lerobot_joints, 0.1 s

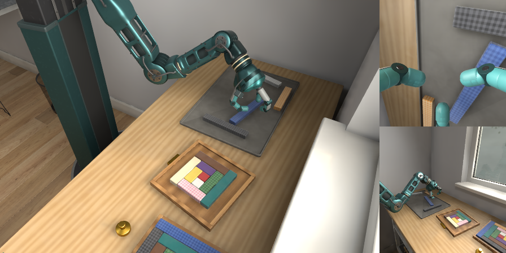R joints -4 24 105 -28 -77 -141, 611 -17 832, 36 -2 -93, -74 60 -29, 48, tips 0 -32 136, 28 16 137, -28 16 137. Torso joints 554. Base. Camera 635 -785 1473, -23 67 -70, 95 32 0
{"j1.pos": -4.3, "j2.pos": 24.0, "j3.pos": 104.6, "j4.pos": -27.9, "j5.pos": -76.6, "j6.pos": -140.6, "grip.pos": 32, "thumb_x.pos": 0.0, "thumb_y.pos": -32.0, "thumb_z.pos": 136.4, "index_x.pos": 28.0, "index_y.pos": 16.1, "index_z.pos": 136.7, "middle_x.pos": -27.8, "middle_y.pos": 16.1, "middle_z.pos": 136.8, "t1.pos": 553.9, "forward.pos": 0.0, "left.pos": 0.0, "turn_left.pos": 0.0}

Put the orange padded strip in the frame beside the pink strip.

{"j1.pos": -9.1, "j2.pos": 29.0, "j3.pos": 95.9, "j4.pos": -25.5, "j5.pos": -73.6, "j6.pos": -143.6, "grip.pos": 32, "thumb_x.pos": 0.0, "thumb_y.pos": -32.2, "thumb_z.pos": 136.8, "index_x.pos": 27.6, "index_y.pos": 15.9, "index_z.pos": 136.5, "middle_x.pos": -27.7, "middle_y.pos": 16.2, "middle_z.pos": 136.4, "t1.pos": 553.9, "forward.pos": 0.0, "left.pos": 0.0, "turn_left.pos": 0.0}
